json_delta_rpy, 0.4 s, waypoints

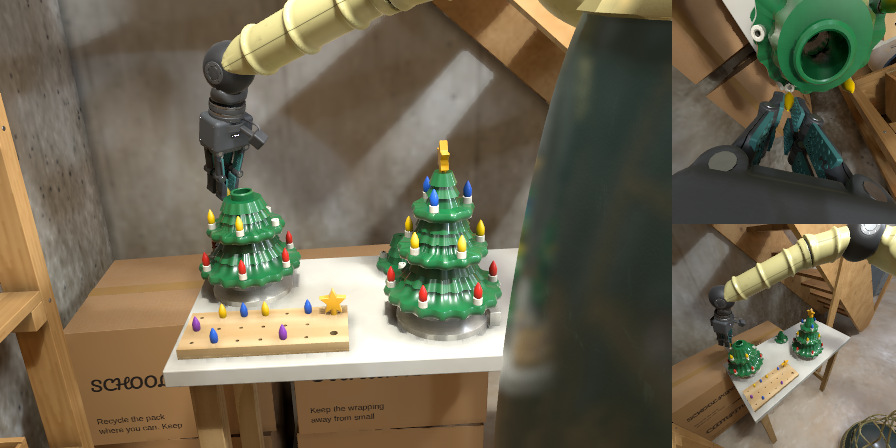R 1020 50 191, 29 10 -95, -34 94 -1, 12. Base. Camera -21 276 504, 85 -37 -36, -42 -91 -6

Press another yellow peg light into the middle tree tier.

{"arm": {"position": {"x": -0.8, "y": 0.4, "z": -2.1}, "grip": 0.00}}
